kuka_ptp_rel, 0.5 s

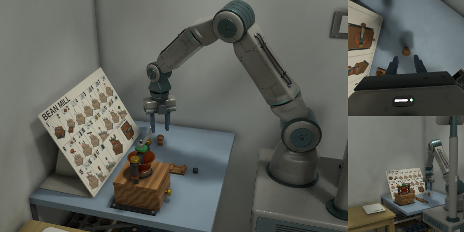R joints -4 30 -22 106 16 47 33, 537 -112 75, -1 1 -100, -86 -51 0, 43. Torso joints 432. Camera 169 1090 767, 23 -86 -46, -97 -26 1

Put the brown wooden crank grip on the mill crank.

PTP_REL {A1 0.57, A2 1.01, A3 0.08, A4 0.41, A5 0.44, A6 -1.93, A7 -0.48}
